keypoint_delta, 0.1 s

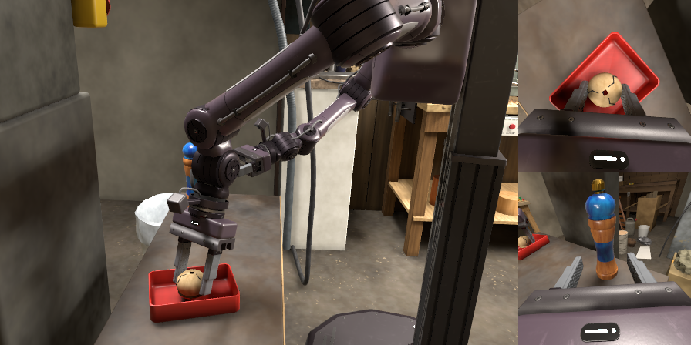R -87 374 1105, -81 17 -56, -57 0 82, 72. L -106 437 681, -18 95 -26, -82 0 57, 52. Base. Camera 1195, 1 32 95, 100 -3 0

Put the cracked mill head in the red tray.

R500500500 L501506500507501494491501506 B500500500
